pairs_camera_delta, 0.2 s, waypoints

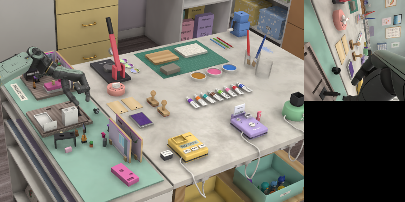R -293 -5 2056, 40 91 -7, 85 -34 41, 15, tips 20 33 149, 21 81 150, 8 52 89, -13 49 79. Camera 1951, 5 -85 -53

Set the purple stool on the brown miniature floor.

position x=+48 y=-16 z=-9 rotation rx=+2.6 ry=-3.5 rz=+1.2 grip=+1 thumb thumb_x=+0 thumb_y=+0 thumb_z=+0 index index_x=+0 index_y=+0 index_z=+0 middle middle_x=+0 middle_y=+0 middle_z=+0 ring ring_x=+0 ring_y=+0 ring_z=-1
